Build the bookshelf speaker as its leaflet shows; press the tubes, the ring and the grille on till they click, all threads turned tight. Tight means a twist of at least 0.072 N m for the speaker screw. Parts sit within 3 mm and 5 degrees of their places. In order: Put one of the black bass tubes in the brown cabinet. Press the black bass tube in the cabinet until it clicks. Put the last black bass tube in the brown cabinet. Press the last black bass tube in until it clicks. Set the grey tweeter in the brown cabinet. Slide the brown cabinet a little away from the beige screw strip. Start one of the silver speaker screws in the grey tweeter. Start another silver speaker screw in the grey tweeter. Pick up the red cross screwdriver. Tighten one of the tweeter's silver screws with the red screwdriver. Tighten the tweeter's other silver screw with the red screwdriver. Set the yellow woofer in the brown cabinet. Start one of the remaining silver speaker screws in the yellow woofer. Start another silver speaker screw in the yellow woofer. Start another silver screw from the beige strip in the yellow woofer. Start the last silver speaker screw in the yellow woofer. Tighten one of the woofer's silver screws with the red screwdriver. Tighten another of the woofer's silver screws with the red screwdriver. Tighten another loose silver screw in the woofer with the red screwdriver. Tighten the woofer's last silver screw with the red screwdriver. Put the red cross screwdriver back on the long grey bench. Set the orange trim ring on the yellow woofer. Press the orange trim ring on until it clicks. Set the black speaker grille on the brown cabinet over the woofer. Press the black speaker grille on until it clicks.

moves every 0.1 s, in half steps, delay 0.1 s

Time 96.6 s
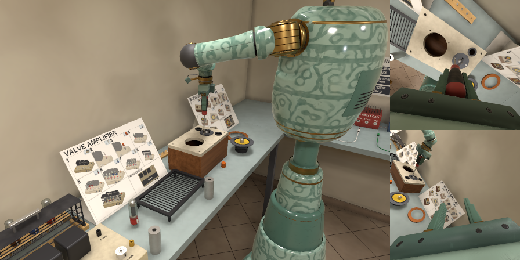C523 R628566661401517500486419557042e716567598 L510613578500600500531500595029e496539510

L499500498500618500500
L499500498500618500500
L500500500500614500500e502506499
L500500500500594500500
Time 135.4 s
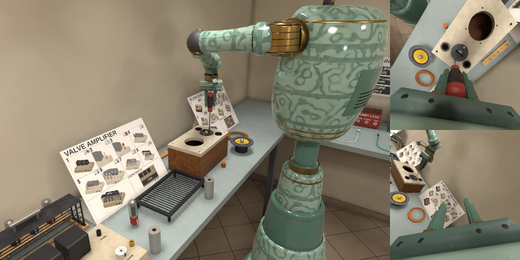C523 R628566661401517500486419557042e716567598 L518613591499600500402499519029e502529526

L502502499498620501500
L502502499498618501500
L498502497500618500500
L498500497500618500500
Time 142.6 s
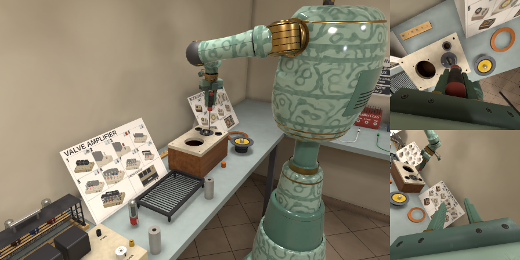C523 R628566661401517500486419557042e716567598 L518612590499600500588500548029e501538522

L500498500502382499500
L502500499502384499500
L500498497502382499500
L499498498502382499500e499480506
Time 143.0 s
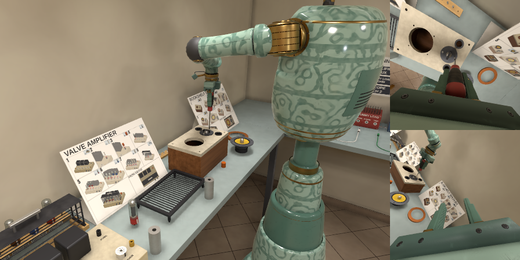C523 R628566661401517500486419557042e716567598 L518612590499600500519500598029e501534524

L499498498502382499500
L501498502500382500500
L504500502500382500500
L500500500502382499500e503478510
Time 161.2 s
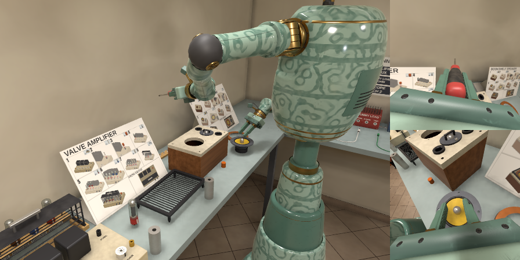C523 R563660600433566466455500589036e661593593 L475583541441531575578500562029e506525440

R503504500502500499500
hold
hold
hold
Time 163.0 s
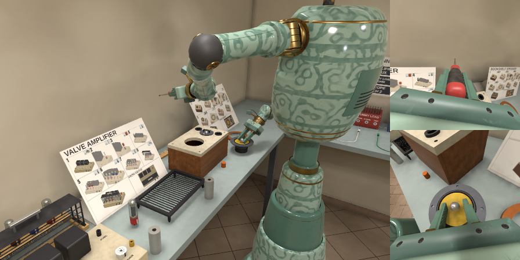C523 R563669600434567467455500589033e654594590 L475583541441531575578500562029e506525440

hold
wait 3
R500472500
R502444499
R500412500
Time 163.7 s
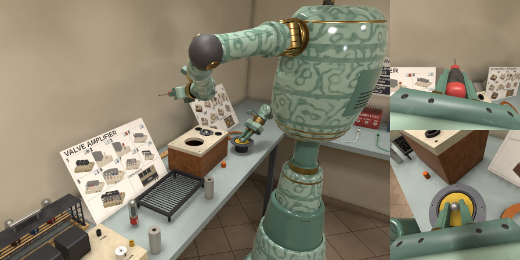C523 R563667600434568467455500589021e656594591 L475583541441531575578500562029e506525440

R502392499e548492519
R500382497e542490521
R500386497e533488525
R499388498
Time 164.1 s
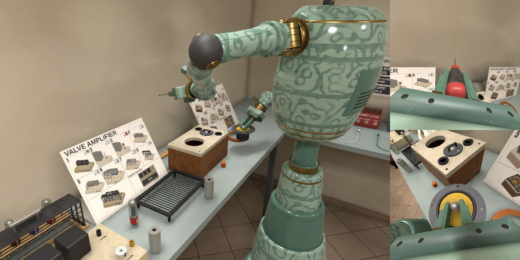C523 R563647600434568468456500590021e666592595 L475583541441531575578500562029e506525441

R499394498
R499414498500498503500
R499436498
R499464498
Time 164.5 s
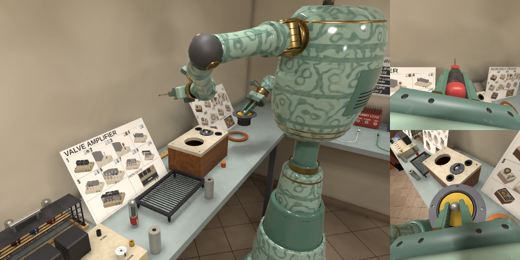C523 R563626600434568467456500590021e670588601 L475583541441531575578500562029e506525440

hold
hold
hold
R503496500 B500502503
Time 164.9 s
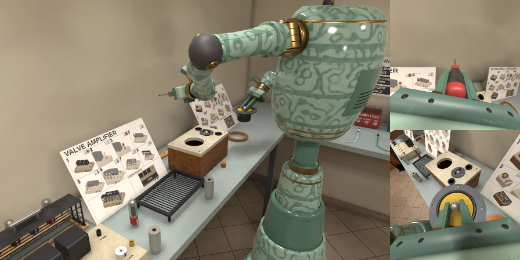C523 R563622600434567467455500590021e671588603 L475583541441531575578500562029e506525440

B502507512
B504514525
B505521538
B505528550
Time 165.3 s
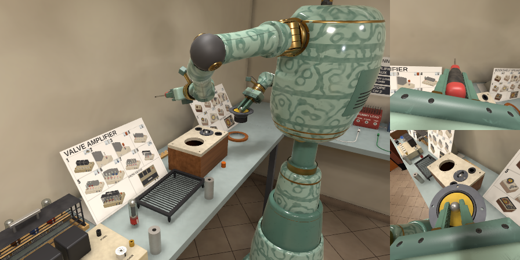C523 R556622596435567464451500587021e665588603 L471583532437531571575500566029e506525435

B506534559
B507539567
L501500497 B508541572
B508542575
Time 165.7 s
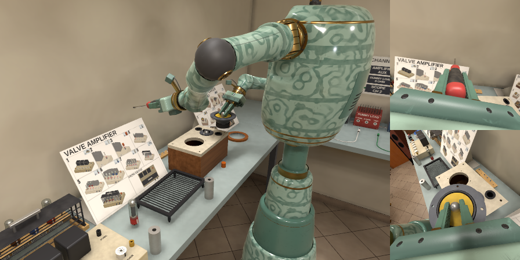C523 R529622574443567452436500576021e637588603 L457583496425531558561500579029e510525409

B508543575
R504494499 B507541572
B507539568
B506535561
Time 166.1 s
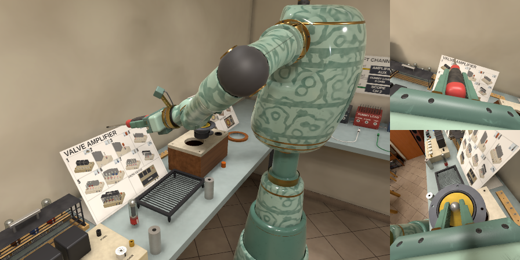C523 R503622543455567441420500560021e602588595 L450584451414531540542500591029e521525378

B506530552
B505523541
B504516529
B502508515
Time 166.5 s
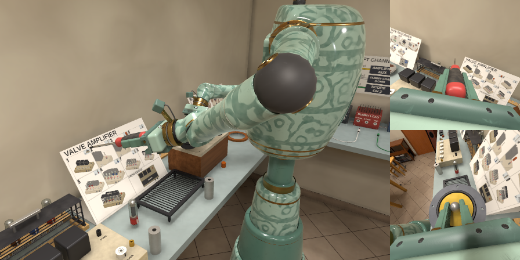C523 R490622519464567435412500548021e579588584 L452584420409531528529499596029e534525357

hold
hold
hold
hold
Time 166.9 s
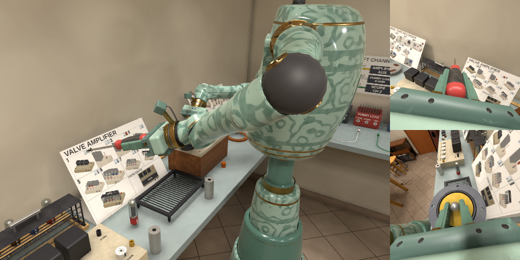C523 R490622518465567434412500547021e575588582 L452583418408531526527500596029e536525354

hold
hold
hold
hold
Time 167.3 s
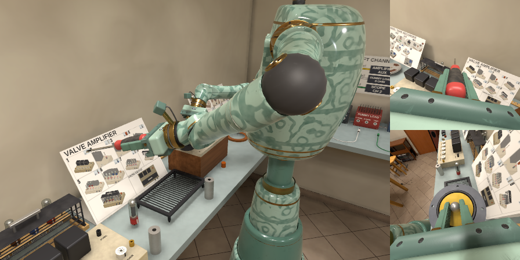C523 R489622517465567435412500547021e575588582 L452583418409531526527500596029e536525354

R507496526500510500500
R512496552502522498500
R515496569502528498500
R517496577502532500500
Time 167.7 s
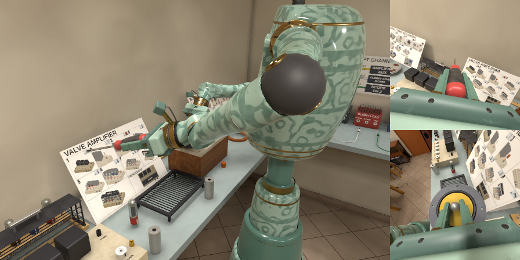C523 R491622524459568439417500556021e579587585 L452583418409531526527500596029e536525354

R517496581500534500500
R517496581500534500500e562496510
R515496581500534502500
R515500579498532502500
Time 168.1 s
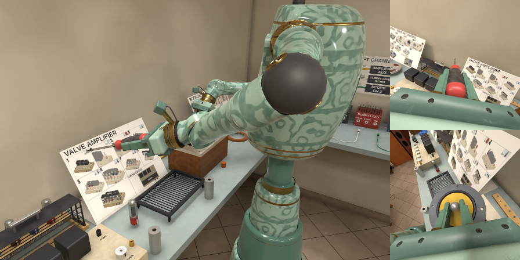C523 R494622542445569452434500575021e592586588 L452583418408531526527500596029e536525354

R515512569498528502500
R512524556498524502500
R507536534498514502500
R503536516498506502500
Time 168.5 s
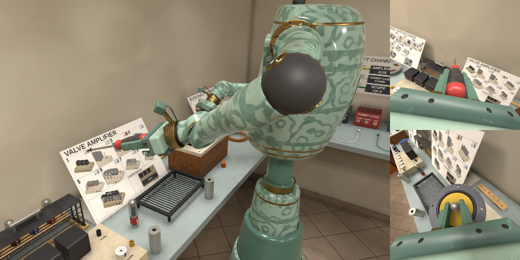C523 R497626556436567463450500587021e603586588 L452583418408531526527500596029e536525354

R502522506
hold
hold
R502496500500500500500
hold
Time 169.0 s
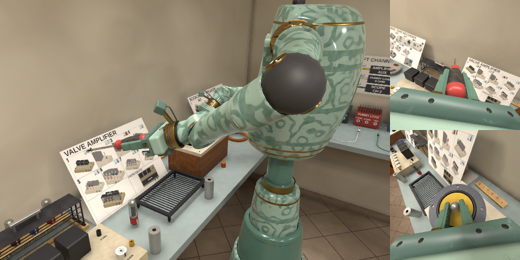C523 R497631557435567463451500587021e604586586 L452583418408531526527500596029e536525354

R498502500
R496508500
R498514500498502502500
R502520500
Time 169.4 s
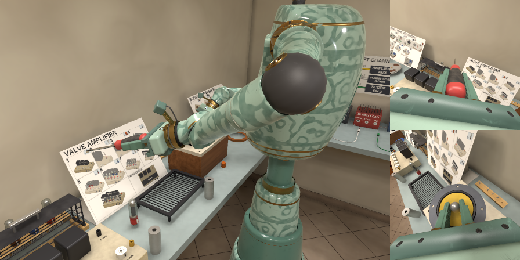C523 R496633557435567463451500587021e604587586 L452583418408531526527500596029e536525354

R504526500
R502530500
R502530500
R502528502
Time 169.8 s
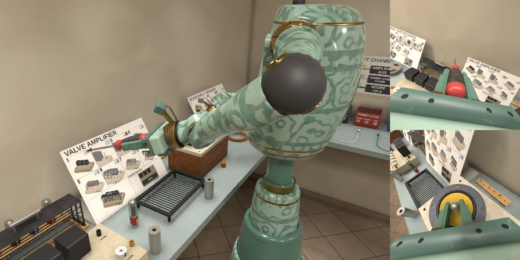C523 R496640557435566463452501588021e603588584 L452583418408531526527500596029e536525354

R502526502
R502520500
R502510500
hold
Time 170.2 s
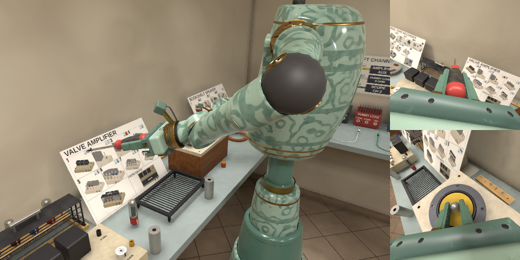C523 R496646557435566463452501587021e602589582 L452583418408531526527500596029e536525354

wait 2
R502498500500500500500
R502502500
R502506500
R502506500
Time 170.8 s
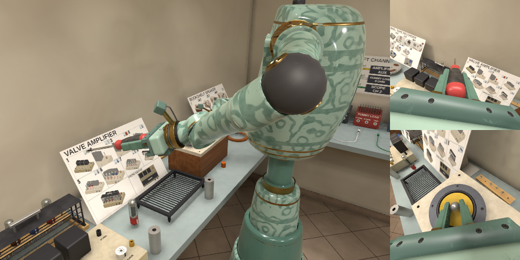C523 R497646557435567464451500587021e602589582 L452583418408531526527500596029e536525354

R502502500
R502500500
R502500500
hold
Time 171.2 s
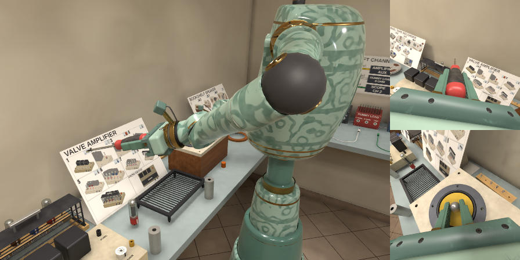C523 R497648557435567464452500587021e602590581 L452583418408531526527500596029e536525354

hold
R502496502500500500500
hold
hold
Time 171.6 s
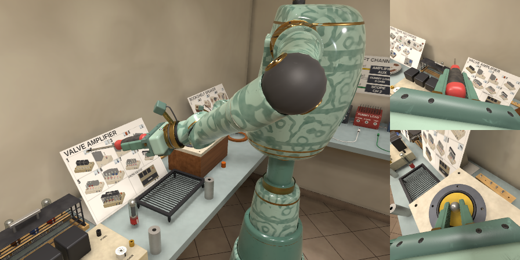C523 R497648557435567464451500587021e602590581 L452583418408531526527500596029e536525354

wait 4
R502496500
hold
R502500500500500500513
hold
R502500500
hold
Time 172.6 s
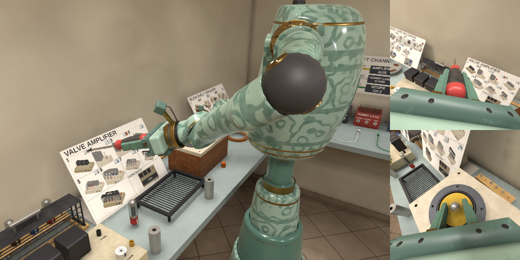C523 R497648557435567464451499587034e602590581 L452583418408531526527500596029e536525354

hold
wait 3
R502500498498500500500
hold
hold
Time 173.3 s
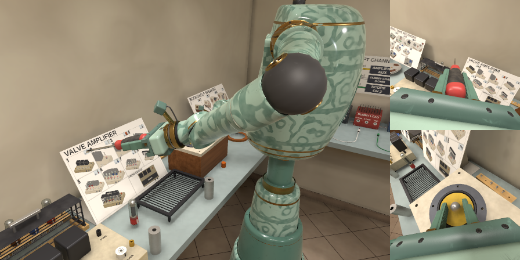C523 R497648557435567464451500587034e602590581 L452583418408531526527500596029e536525354

hold
R500478500 L502480500
R500454500 L502460498
R502430500 L502454500500498500500
R502414498 L502462500
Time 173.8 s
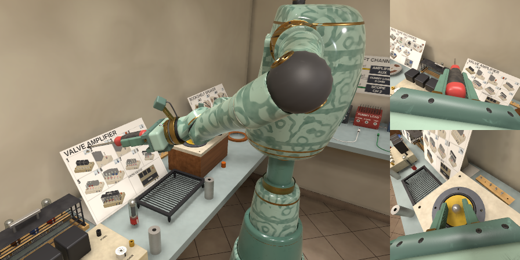C523 R497643557435566464452500587034e603589582 L452579418409531526527500596029e538524353

R500406498500498498500 L500478500
R498402498 L500492500500500502500
R500402498
R502402498e491482526
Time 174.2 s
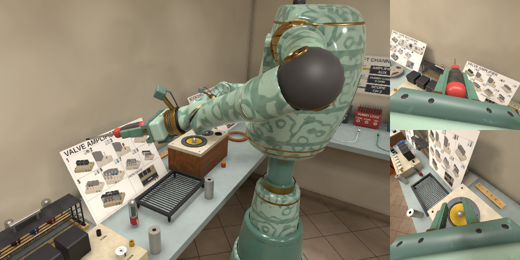C523 R497624557435567464451500587034e604585589 L453574418408531525526500597029e541523353

R500402498
R500404498
R500408498 L500500500
R500414500
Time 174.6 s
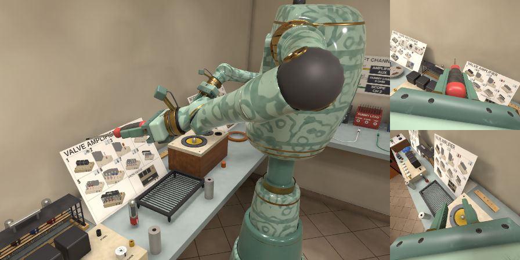C523 R497602557435567464452500587034e601580596 L453574418408530525526500597029e541523353

R500430500
R502452498
R502474498
hold
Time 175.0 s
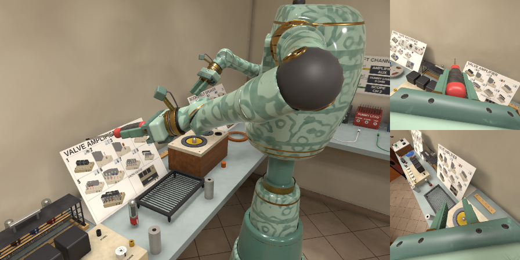C523 R497587557435567464452500588034e596575601 L453574418408531525526500597029e541523353

hold
hold
B500502500
B498509500
B496519500
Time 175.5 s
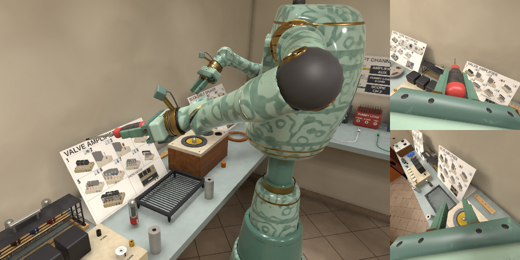C523 R497586557435567464451501587034e595575601 L453574418408531525526500596029e541523353

B495527500
B493533500
B492536500
B493536500
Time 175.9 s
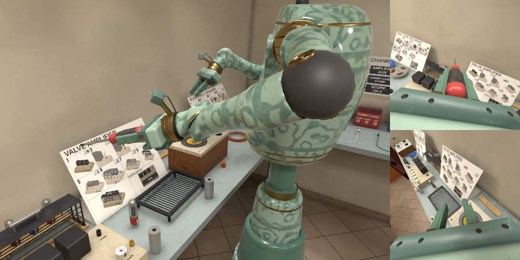C523 R496586545435567463451501587034e595575591 L452574406408531525526500597029e540523342

B494533500
B494528500
B496520500
B498511500
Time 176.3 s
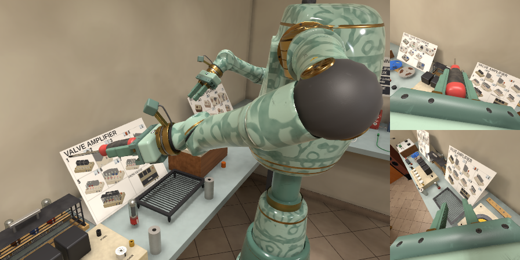C523 R495586530435567464452500587034e594575576 L451575391408531525526500596029e539523327

hold
hold
hold
hold
